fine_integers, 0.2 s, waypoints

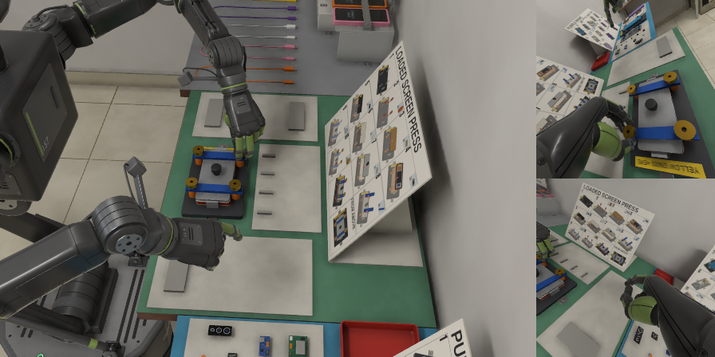R 467 -297 154, -6 32 -95, 98 19 0, 0, tips 32 78 94, 29 110 121, 5 40 64, -10 37 59, -22 37 54. L 496 56 57, 0 0 -100, -46 89 0, 15, tips 16 -31 124, 25 -62 125, 6 -59 125, -10 -43 56, -22 -42 51. Base. Camera 607 -860 934, -3 69 -73, 100 6 1
46697,-29743,15375,-18220,-22179,-3089,0,3230,7766,9412,2873,10997,12120,548,4017,6412,-999,3737,5906,-2200,3744,5443,49625,5583,5739,-7364,30495,-13,1510,1615,-3070,12387,2520,-6232,12529,560,-5927,12465,-1021,-4259,5566,-2180,-4156,5076,0,0,0

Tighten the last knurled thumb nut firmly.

46691,-29751,15366,-18217,-22174,-3094,0,3309,7793,9432,2877,10922,12126,549,4020,6428,-1010,3829,5917,-2139,3764,5452,49537,5440,5753,-4486,31085,-81,78,1111,-5666,11370,2132,-4449,11840,535,-4859,11896,-1035,-4286,5530,-2136,-4155,5077,11,0,0
